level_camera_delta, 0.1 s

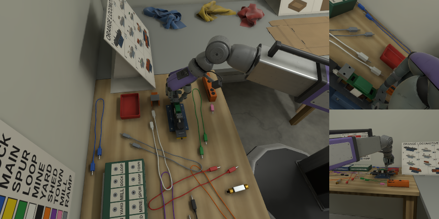R 46 553 418, 0 100 0, -99 0 -13, 3, tips 15 32 122, 15 65 122, 6 36 87, -8 31 78, -18 33 70. Base. Camera 625, 0 83 56, 100 0 0

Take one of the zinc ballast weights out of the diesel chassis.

R500500500500500500497t501507497i501495499m500499497r500499497l501499498 B500500500
